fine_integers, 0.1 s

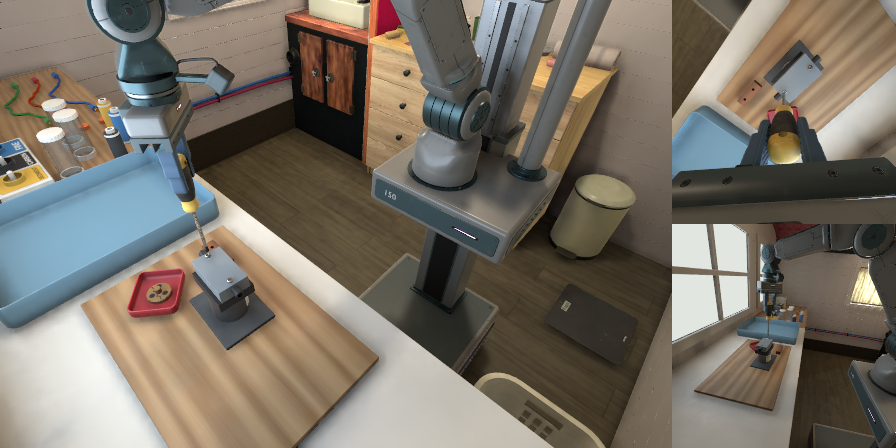R 612 -143 299, 0 0 -100, 70 72 0, 29. Camera 793 328 616, -54 -50 -67, -68 74 0
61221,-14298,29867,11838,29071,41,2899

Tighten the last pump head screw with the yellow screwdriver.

61265,-14214,29876,3995,31141,47,1990
